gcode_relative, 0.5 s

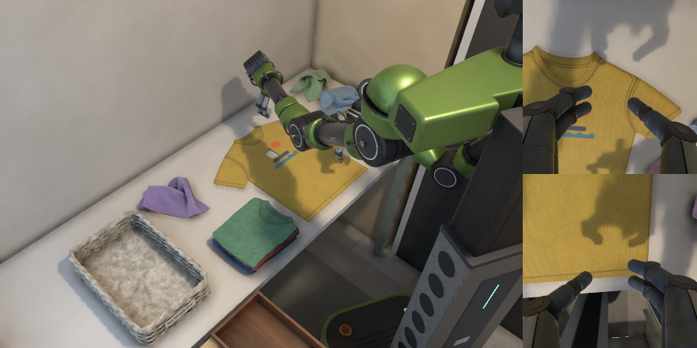R 451 82 914, 0 -1 -100, 47 -88 0, 45, tips 0 -31 145, 12 30 147, -12 30 147. L 755 244 914, 0 0 -100, 47 -88 0, 44, tips 0 31 146, 12 -30 146, -12 -30 146. Base. Camera -593 748 2050, 66 -23 -72, -32 -95 1

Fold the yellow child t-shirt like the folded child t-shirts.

T1 G91 G1 X-12.9 Y-6.9 Z-42.3 A-0.4 B-0.6 C0.0 S44.9
T2 G91 G1 X-0.5 Y-0.5 Z-43.0 A0.5 B0.3 C0.0 S44.3
